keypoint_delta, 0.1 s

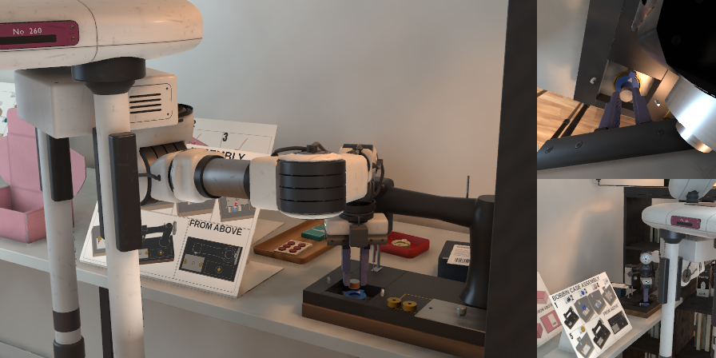R 159 576 1446, 0 100 0, 100 0 3, 19. Base. Camera 1505, 0 26 97, 100 0 0

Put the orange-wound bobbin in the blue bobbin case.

R500515500520500502482500500 B500500500
